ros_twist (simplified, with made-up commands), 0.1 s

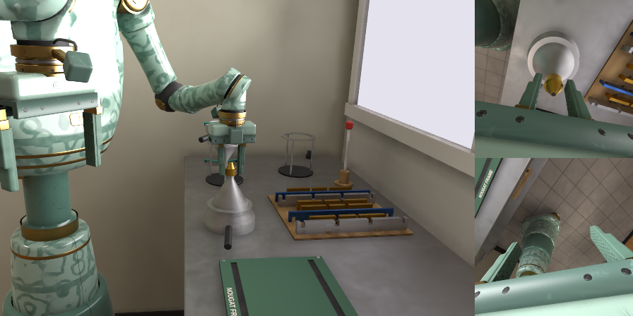R 378 -237 308, 0 0 -100, 0 -100 0, 110. L 317 303 153, 0 0 -100, 69 73 1, 37. Base. Camera 827 -551 473, -48 83 -28, 86 51 3

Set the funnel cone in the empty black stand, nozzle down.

right_twist: {linear: {x: 0.000, y: 0.000, z: 0.000}, angular: {x: 0.00, y: 0.00, z: 0.00}}
right_gripper: {position: 0.110}
left_twist: {linear: {x: -0.003, y: 0.001, z: -0.002}, angular: {x: 0.00, y: 0.00, z: 0.86}}
left_gripper: {position: 0.037}
cmd_vel: {linear: {x: 0.000, y: 0.000}, angular: {z: 0.00}}
